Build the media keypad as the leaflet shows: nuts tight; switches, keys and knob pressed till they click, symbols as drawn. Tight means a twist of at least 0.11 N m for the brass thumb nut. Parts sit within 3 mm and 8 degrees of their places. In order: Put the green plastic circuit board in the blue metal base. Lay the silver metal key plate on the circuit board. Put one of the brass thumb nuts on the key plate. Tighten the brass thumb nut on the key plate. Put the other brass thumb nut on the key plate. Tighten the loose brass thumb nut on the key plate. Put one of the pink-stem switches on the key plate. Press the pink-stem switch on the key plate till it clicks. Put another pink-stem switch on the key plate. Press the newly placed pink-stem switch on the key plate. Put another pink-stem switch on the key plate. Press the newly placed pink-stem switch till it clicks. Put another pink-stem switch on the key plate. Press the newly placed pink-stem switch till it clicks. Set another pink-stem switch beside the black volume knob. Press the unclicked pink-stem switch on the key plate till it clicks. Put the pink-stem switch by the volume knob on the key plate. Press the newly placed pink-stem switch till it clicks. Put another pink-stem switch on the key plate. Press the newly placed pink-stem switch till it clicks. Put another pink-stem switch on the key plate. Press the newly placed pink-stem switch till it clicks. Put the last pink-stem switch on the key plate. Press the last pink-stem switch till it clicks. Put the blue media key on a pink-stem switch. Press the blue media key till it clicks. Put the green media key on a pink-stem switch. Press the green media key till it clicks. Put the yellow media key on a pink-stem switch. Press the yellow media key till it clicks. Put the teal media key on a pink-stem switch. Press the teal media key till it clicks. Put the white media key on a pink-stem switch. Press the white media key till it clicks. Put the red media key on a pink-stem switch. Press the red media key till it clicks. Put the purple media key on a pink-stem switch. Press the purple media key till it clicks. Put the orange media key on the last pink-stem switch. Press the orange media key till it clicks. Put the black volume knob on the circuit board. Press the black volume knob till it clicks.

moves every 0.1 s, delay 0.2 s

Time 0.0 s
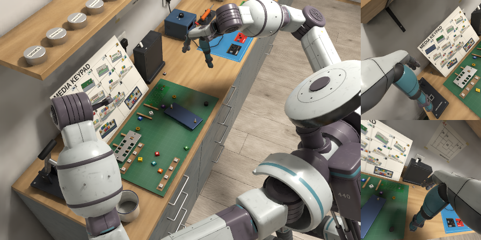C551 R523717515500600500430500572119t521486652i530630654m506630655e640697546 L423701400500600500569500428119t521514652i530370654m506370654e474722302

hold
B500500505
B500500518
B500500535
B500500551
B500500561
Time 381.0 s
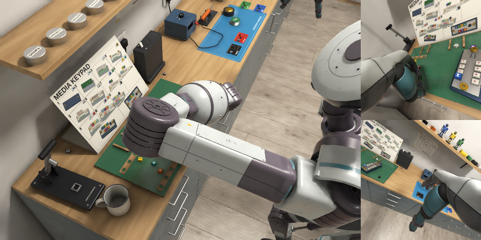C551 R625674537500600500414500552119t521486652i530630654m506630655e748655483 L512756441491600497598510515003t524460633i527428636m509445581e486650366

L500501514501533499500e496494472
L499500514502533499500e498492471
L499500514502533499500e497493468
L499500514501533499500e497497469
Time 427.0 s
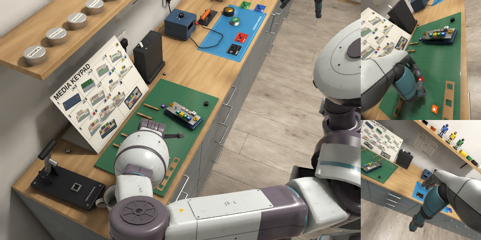C551 R625674537500600500414500552119t521486652i530630654m506630655e748653483 L481762429502600491521490403003t524460633i527428636m509446584e483658305

L526494538499519500500e492500538
L529498545500522500500e491505544
L531502544500523499500e492509545
L531501543500523499500e494514546
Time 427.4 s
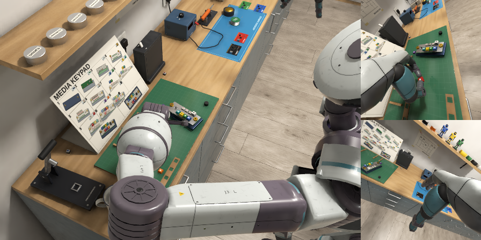C551 R625674537500600500414500552119t521486652i530630654m506630655e748653483 L490755442499600490499490400003t524460633i527428636m509446581e482654315

L531498543501522500500e496516546
L530499544501522500500e497520545
L530502543500522499500e499524547
L529503541500521499500e502523547
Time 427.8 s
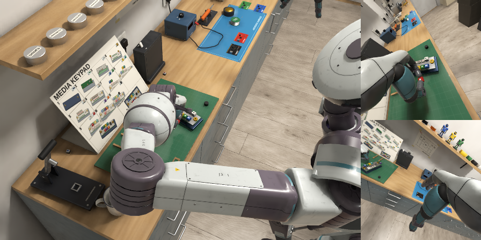C551 R625674537500600500414500552119t521486652i530630654m506630655e748654484 L503755461496600491465490407003t524460633i527428636m509446581e479659335

L525502538501519500500e505517544
L518510524501512500500e504516531
L509511511501506500500e502512516
L502507502e500508504
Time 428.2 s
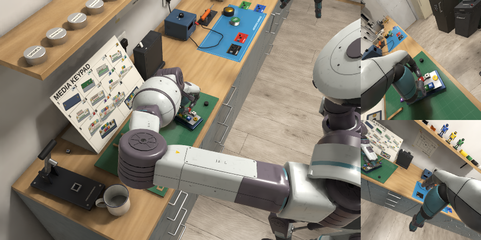C551 R625674537500600500414500552119t521486652i530630654m506630655e748653484 L515757478494600492439490421003t524460633i527428636m509446581e480668355

hold
hold
hold
hold
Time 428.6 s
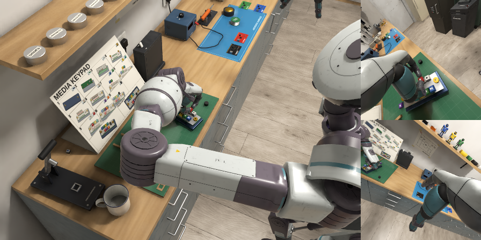C551 R624674536500600500414500551119t521486652i530630654m506630655e748654484 L516760479494600493437491423003t524460633i527428636m509446581e481671359

hold
hold
hold
L500503500500497500500
L501506500500495500500
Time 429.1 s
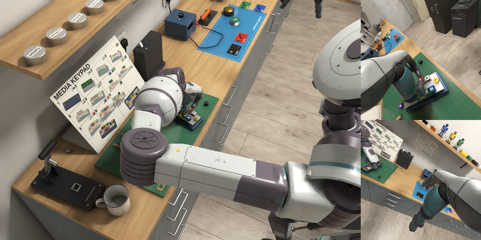C551 R625674537500600500414500552119t521486652i530630654m506630655e748654483 L516760480494600493437491423003t524460633i527428636m509446581e481671359

L501507500
L500505499
L500503500
L500501500
